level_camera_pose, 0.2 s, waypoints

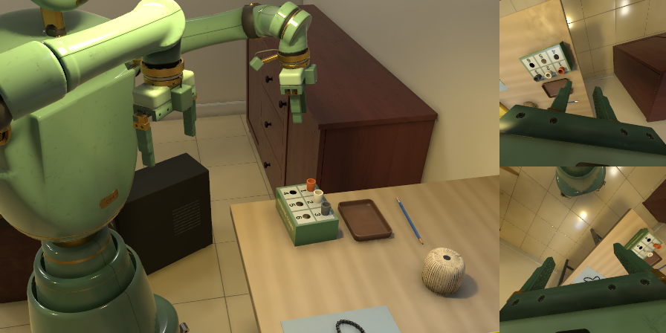R -141 427 739, 0 100 0, 48 0 87, 110. L 117 504 1016, 15 99 1, 28 -5 96, 41. Camera 731, 0 54 84, 100 0 0
R465607435500600500548500587110 L529626504515599501528495596041

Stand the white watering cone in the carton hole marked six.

L533631494525597501515495599036
